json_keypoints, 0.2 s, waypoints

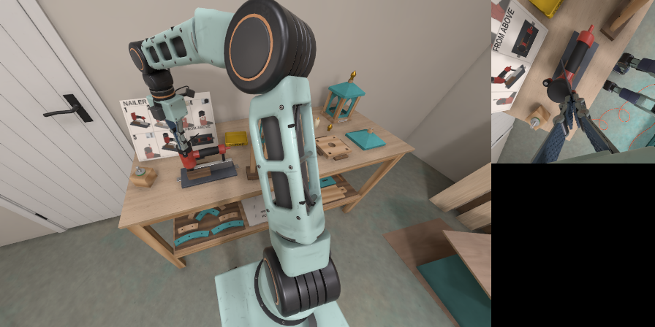R 515 197 227, 0 0 -100, -74 -68 0, 3. Base. Camera -3 111 616, 66 -20 -72, -30 -96 0
{"arm": {"points": [515.0, 197.0, 347.0, 523.7, 204.6, 227.0, 506.8, 189.1, 227.0]}, "base": [0.0, 0.0, 0.000]}

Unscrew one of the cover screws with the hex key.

{"arm": {"points": [516.3, 197.5, 347.5, 521.1, 206.4, 227.5, 512.0, 188.5, 227.5]}, "base": [0.0, 0.1, 0.000]}
